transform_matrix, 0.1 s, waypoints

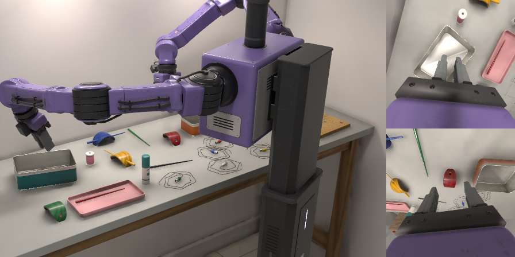R 429 -118 118, -16 16 -97, -20 -97 -12, 63. L 550 359 119, -9 -40 -91, -99 15 3, 21. Base. Camera -653 1452 896, 48 -77 -41, -84 -54 3
right matrix: 0.965 -0.205 -0.165 0.429 -0.179 -0.971 0.158 -0.118 -0.192 -0.123 -0.974 0.118; gripper: 0.063
left matrix: -0.123 -0.989 -0.087 0.550 -0.905 0.148 -0.399 0.359 0.407 0.029 -0.913 0.119; gripper: 0.021
base: 0.000 0.000 0.000

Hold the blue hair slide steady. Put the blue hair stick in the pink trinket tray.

right matrix: 0.996 0.059 -0.063 0.454 0.064 -0.996 0.067 -0.093 -0.058 -0.071 -0.996 0.114
left matrix: 0.146 -0.989 0.011 0.554 -0.924 -0.140 -0.356 0.336 0.354 0.042 -0.934 0.117
base: 0.000 0.000 0.001
